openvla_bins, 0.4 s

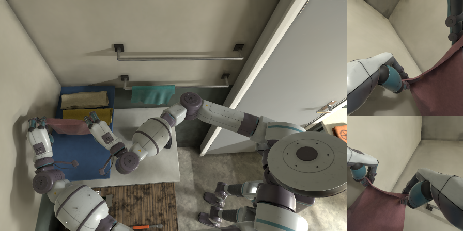R -359 16 890, -62 -49 61, -14 -70 -70, 0, tips 21 48 154, 30 65 155, 5 61 154. L -550 25 868, -41 -59 69, 7 74 67, 0, tips 21 -46 154, 31 -64 155, 6 -59 154. Base. Camera 2227, 8 -48 -87

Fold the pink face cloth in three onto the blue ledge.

128 149 134 121 132 125 0 128 128 128 128 128 128 128 128 128 128 149 133 120 131 124 1 128 128 128 128 128 128 128 128 128 128 128 128
